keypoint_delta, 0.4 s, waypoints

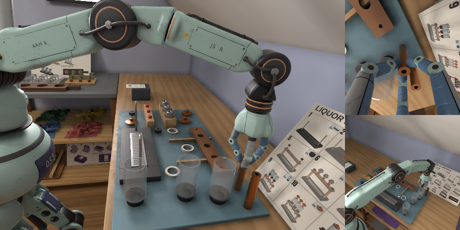R 219 329 462, 0 100 0, 67 0 -75, 15, tips 0 -12 146, 14 8 146, -15 9 146. Base. Camera 449, 3 41 91, 100 -7 0

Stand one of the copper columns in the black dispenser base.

R472436524508500488492500513t500515491i481489488m520488487 B500500500
